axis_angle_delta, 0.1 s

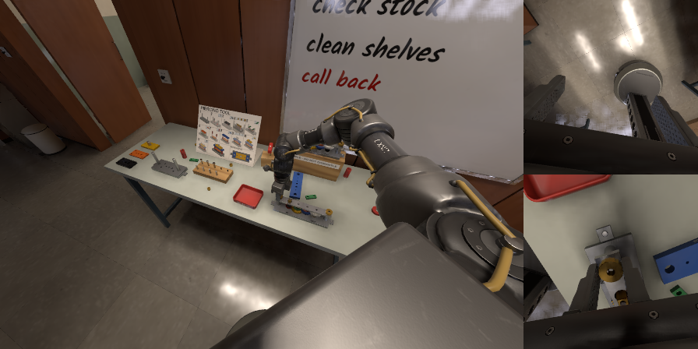R 528 -350 78, 0 0 -100, 58 -82 0, 28. L 467 429 473, 0 0 -100, 0 -100 0, 110. Base. Head -28 46. Camera 122 -37 746, 61 -33 -72, -47 -88 0

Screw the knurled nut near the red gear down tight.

right position: 0.0 -0.1 -0.1; rotation: 0.00 0.00 -1.00 6.0; gripper: 1.9
left position: 0.0 0.0 0.0
base: 0.0 0.0 0.0
